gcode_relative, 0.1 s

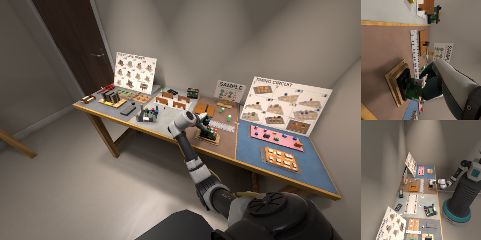R 442 -448 63, -45 -59 -67, 80 -61 0, 14, tips 15 26 124, 15 68 126, 7 43 73, -10 40 65, -21 39 58. Base. Head -30 38. Camera 107 -47 566, 63 -39 -67, -50 -87 4

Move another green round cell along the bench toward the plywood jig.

G91 G1 X-0.2 Y0.4 Z6.5 A0.0 B0.0 C0.0 S14.4
